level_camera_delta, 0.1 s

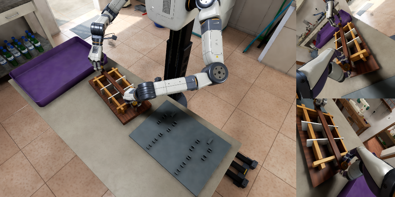R -303 797 839, -1 100 1, -22 1 -98, 32, tips 15 24 124, 24 70 125, 6 70 125, -10 41 64, -21 39 58. L -79 797 562, 1 100 -1, 76 -1 -65, 27, tips 15 -26 123, 23 -67 125, 6 -69 125, -10 -41 57, -22 -41 52. Base. Camera 905, -1 80 60, 100 1 0

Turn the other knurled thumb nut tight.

R499499500499442499500t500500500i500500500m500500500r500500501l500500501 L500499501501442501501t501501500i500499500m500499500r500501502l501501502 B500500500
